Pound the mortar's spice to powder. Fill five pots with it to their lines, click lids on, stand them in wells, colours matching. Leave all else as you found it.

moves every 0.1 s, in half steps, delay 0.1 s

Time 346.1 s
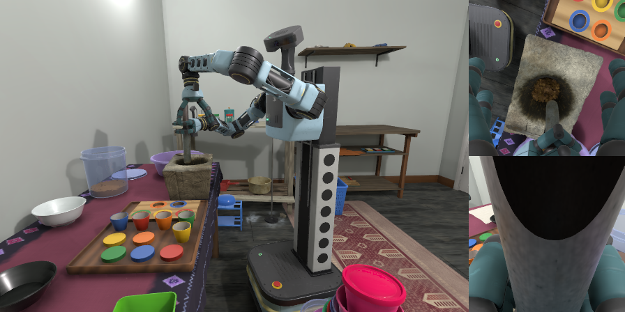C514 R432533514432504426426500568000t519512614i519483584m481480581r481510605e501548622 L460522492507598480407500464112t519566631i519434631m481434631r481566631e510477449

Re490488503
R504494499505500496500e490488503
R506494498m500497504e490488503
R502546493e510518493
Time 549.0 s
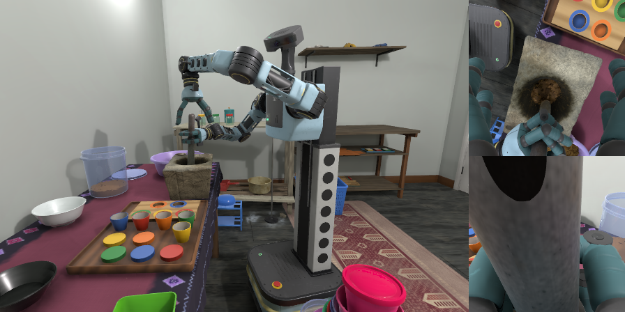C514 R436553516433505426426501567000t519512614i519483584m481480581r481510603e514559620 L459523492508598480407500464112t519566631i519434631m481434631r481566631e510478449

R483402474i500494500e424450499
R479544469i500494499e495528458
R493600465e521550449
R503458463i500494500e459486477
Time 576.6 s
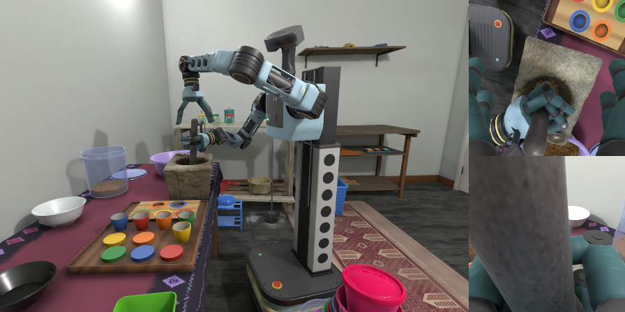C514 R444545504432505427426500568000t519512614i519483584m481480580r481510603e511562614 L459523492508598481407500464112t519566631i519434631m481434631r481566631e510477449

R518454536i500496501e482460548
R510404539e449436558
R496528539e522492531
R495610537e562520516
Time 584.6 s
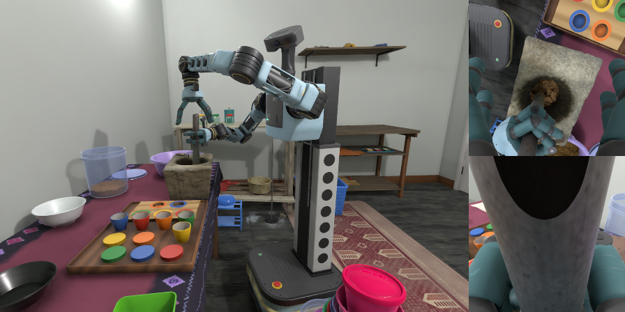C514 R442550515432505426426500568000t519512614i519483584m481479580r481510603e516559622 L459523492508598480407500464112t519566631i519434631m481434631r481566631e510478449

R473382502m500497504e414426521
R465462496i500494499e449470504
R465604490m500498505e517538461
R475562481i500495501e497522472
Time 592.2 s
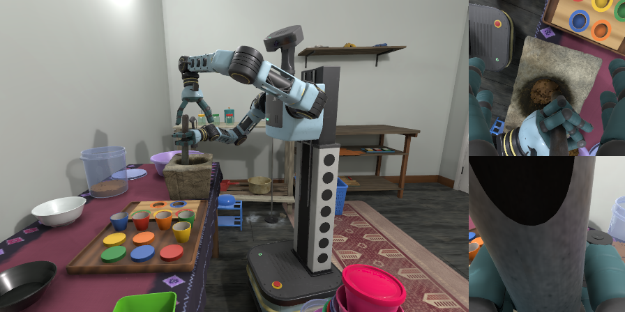C514 R433552505432506427427500568000t519512614i519483584m481480580r481511603e509562610 L460523492507598480407500464112t519566631i519434631m481434631r481566631e510478449

R543402484i500494499m500498505e456464512
R542536488m500498504e537524492
R547594497m500497504e566542496
R543454509502500499500i500495501e490484522
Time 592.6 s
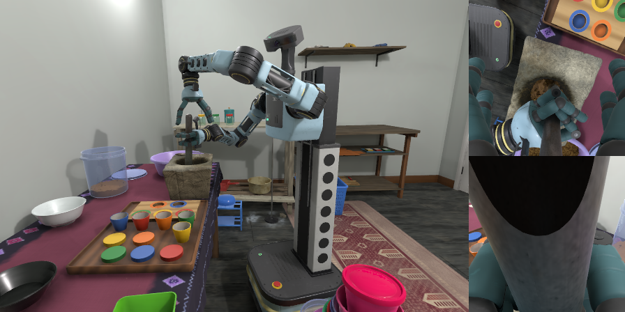C514 R439552502432506427427500568000t519512614i519483584m481480580r481511603e512564610 L459523492508598480407500464112t519566631i519434631m481434631r481566631e510477449

R544402519502500499500i500494499m500497503e463458541
R535536524500500500500i500495501e543508524
R533596529503498497500i500496501m500496503e567522527
R518454536e484460547
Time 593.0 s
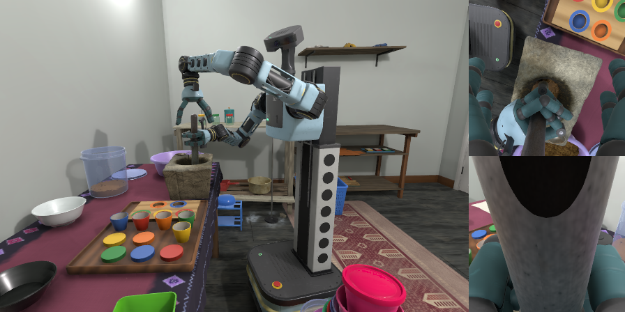C514 R444552505432505427427500568000t519512614i519483584m481480580r481511603e515564614 L460523492508598481407500464112t519566631i519434631m481434631r481566631e510477449

R513404540i500495501m500496502e453436557
R500526540502500499500i500496501e525492532
R500610538505500496500e562520518
R489492531e486466534
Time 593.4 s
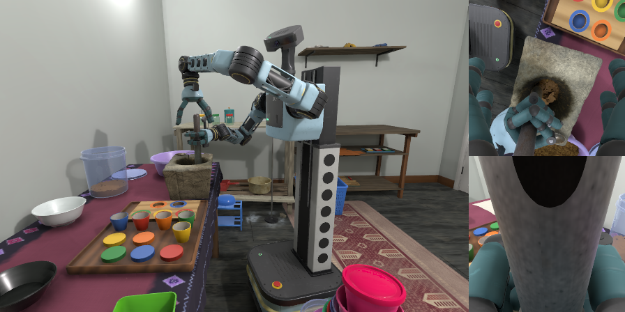C514 R445551511432505427426500568000t519512614i519483584m481480580r481510603e517561620 L459523492508598481407500464112t519566631i519434631m481434631r481566631e510478449

R483386526e421416549
R468492525m500496503r500508488e475472521
R471606520m500497503r500508488e541534483
R471534507e498504494
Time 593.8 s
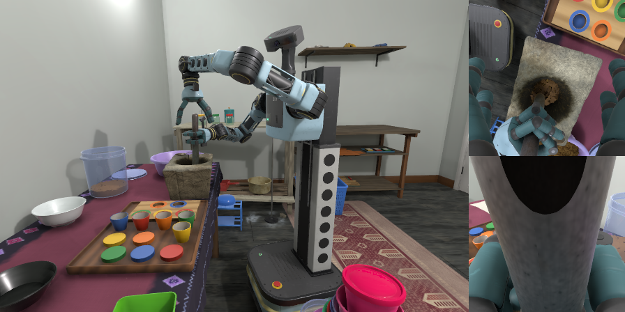C514 R441549515432505426426500568000t519512614i519483584m481479580r481510603e515558622 L459523492508598480407500464112t519566631i519434631m481434631r481566631e510478449

R476382497m500497504e417430516
R468446491i500494499m500498504e440462503
R468596485m500498505e514538458
R477570476e500526466
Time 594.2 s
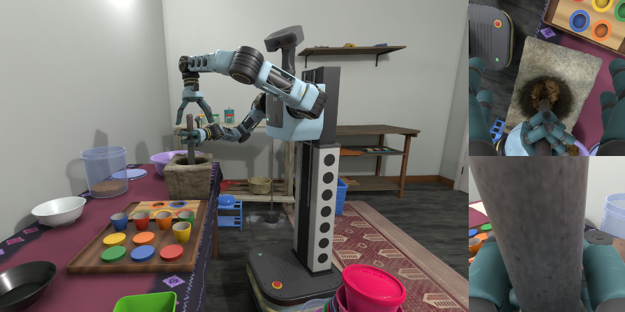C514 R435546515432505426426500568000t519512614i519483584m481479580r481510603e510556621 L459523492508598480407500464112t519566631i519434631m481434631r481566631e510478449

R490408468i500495501e425450490
R497432463i500494499m500499506e436462491
R498580461e517542448
R511576461e515538462
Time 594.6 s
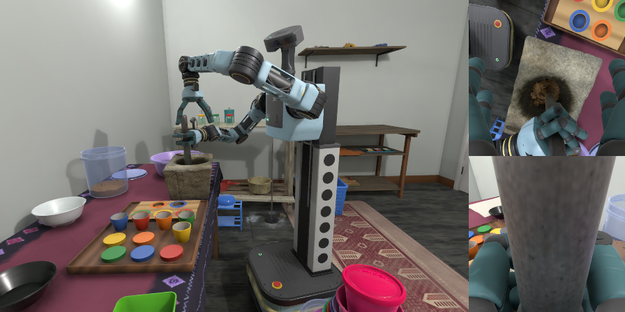C514 R432546510432505426426500568000t519512614i519483584m481480580r481510603e506557616 L459523492508598480407500464112t519566631i519434631m481434631r481566631e510477449

R522408464i500494500m500499506e442460489
R526318475i500494499r500508488e403414512
R523346486e422424512
Rm500498505e461458510
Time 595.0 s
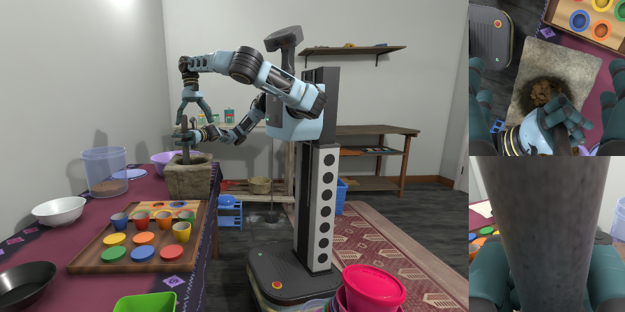C514 R434537504432504427426500568000t519512614i519483584m481480580r481511603e498552614 L459523492508598480407500464112t519566631i519434631m481434631r481566631e510477449

Ri500495501e483478506
Ri500496501e489486504
Rm500497504e490488503
Re490490503
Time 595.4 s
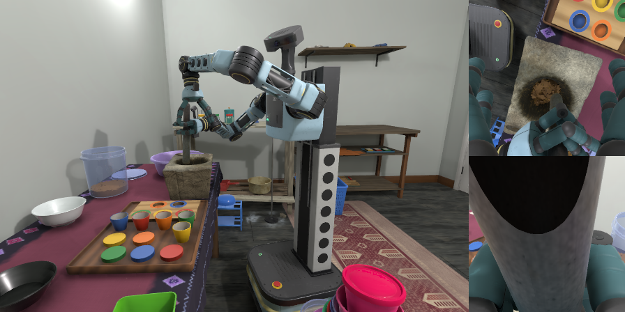C514 R435533504432505426426500568000t519512614i519483584m481480580r481511603e497551614 L459523492508598480407500464112t519566631i519434631m481434631r481566631e510477449

Re490490503
R507544496m500497503e514518498
R510674486503500497500e581584472
R523706480e603600462
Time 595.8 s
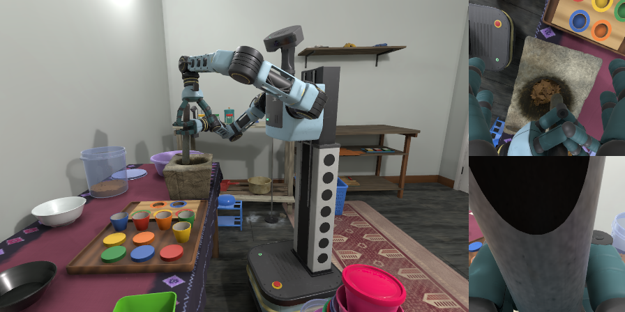C514 R435536504433504426426500568000t519512614i519483584m481480580r481511603e501555613 L460523492507598480407500464112t519566631i519434631m481434631r481566631e510477449

R537534486m500496503e521522493
R551410494i500495501e462462519
R547504502i500494499m500496502r500508488e517504513
R547600508505500496500e569538505
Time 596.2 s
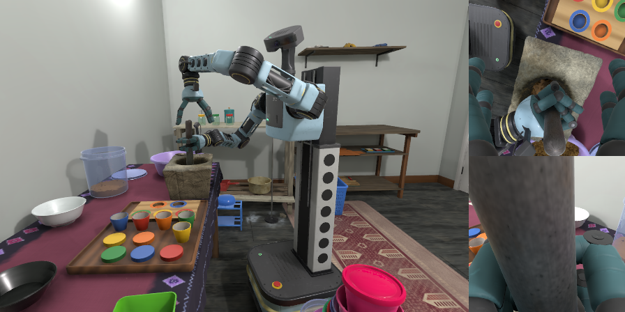C514 R440545502432504426426500568000t519512614i519483584m481480580r481510603e506559612 L459523492508598481407500464112t519566631i519434631m481434631r481566631e510477449

R538494519i500495501m500496503e509492529
R534394529e455442548
R524492534i500496501e511482541
R522606537e573524523
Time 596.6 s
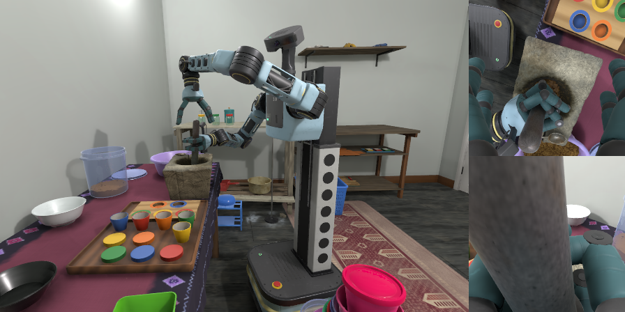C514 R445545505432504427426500568000t519512614i519483584m481479580r481510603e509559617 L460523492508598481407500464112t519566631i519434631m481434631r481566631e510477449

R510510537m500497503e511480541
R502390537e440422555
R487478538m500497504e483464539
R486608534e556524505
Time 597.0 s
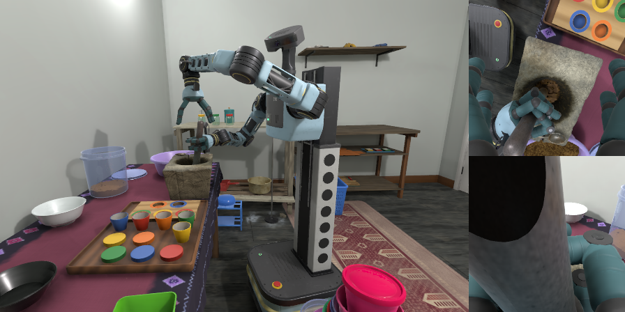C514 R446545511432504426426500568000t519512614i519483584m481479580r481510603e511556622 L460523492507598481407500464112t519566631i519434631m481434631r481566631e510478449

R481546525m500498504e512494517
R478388517m500498505e421414536
R467434515m500498505r500508488e434436530
R463588510m500498505e522530478
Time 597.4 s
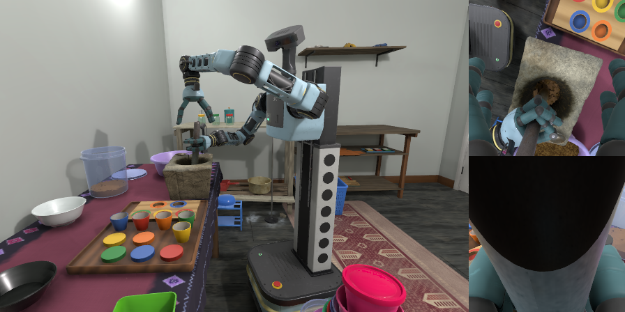C514 R441546515432504426426500568000t519512614i519483584m481479580r481510603e509552625 L460523491507598481407500464112t519566631i519434631m481434631r481566631e510478449

R470602499r500508488e529542472
R477444488e452470494
R484372482i500494500m500499506e423446502
R481472479i500494499e474502477
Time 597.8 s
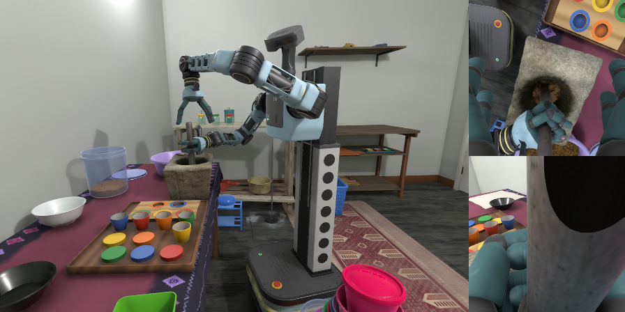C514 R435550515432505427427501568000t519512614i519483584m481479580r481510603e508554622 L460522492507598480407500464112t519566631i519434631m481434631r481566631e510478449

R484634478m500499506e550570440
R493602473e531554454
R502414466i500495501e441466485
R511402461i500494499r500508488e433460494
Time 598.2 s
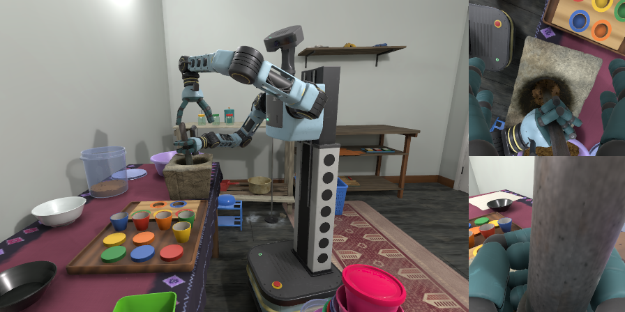C514 R432557511433505426426500568000t519512614i519483584m481480580r481510603e509560615 L460522492507598480407500464112t519566631i519434631m481434631r481566631e510477449

R510548459e514532458
R522588464m500498505e534544462
R533436471i500495500r500508488e467482488
R541412476i500494499m500498505e459470505
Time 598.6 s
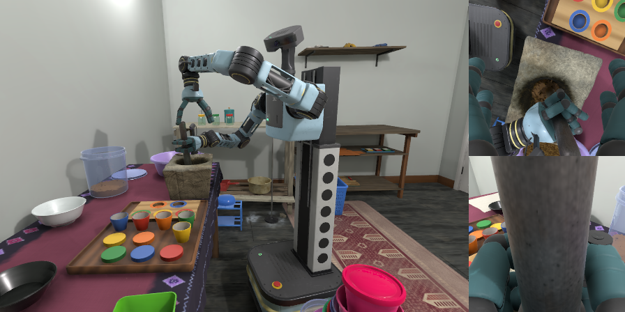C514 R434556505432506427427500568000t519512614i519483584m481480580r481511603e508562610 L460522492507598480407500464112t519566631i519434631m481434631r481566631e510477449

R539554479e544534480
R545592490m500497504e560542489
R545436502i500495501e480480517
R547410514i500494499e469464535
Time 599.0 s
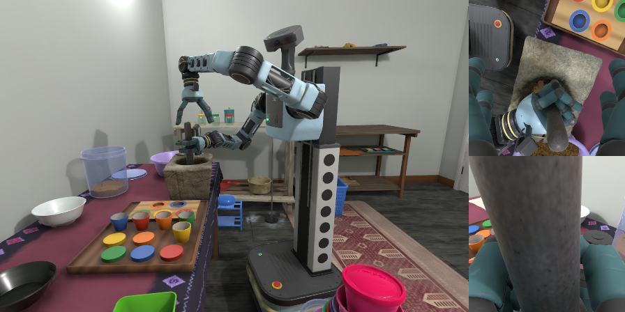C514 R440556502432506427427500568000t519512614i519483584m481480580r481511603e511564610 L460523492507598480407500464112t519566631i519434631m481434631r481566631e510477449

R539552517m500497503e555520514
R537590524i500495501e566524523
R527434533e475460546
R519406540i500496501e458444558
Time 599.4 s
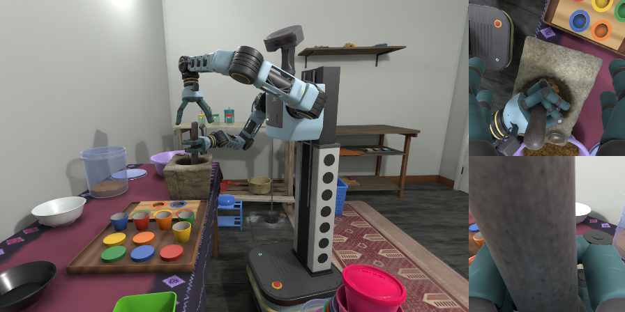C514 R445556505432505427426500568000t519512614i519483584m481480580r481511603e515564614 L460522492507598481407500464112t519566631i519434631m481434631r481566631e510477449

R508544539m500496503e541502529
R506604538m500496502e564516523
R494464533e476456541
R488396533m500496502e431424552
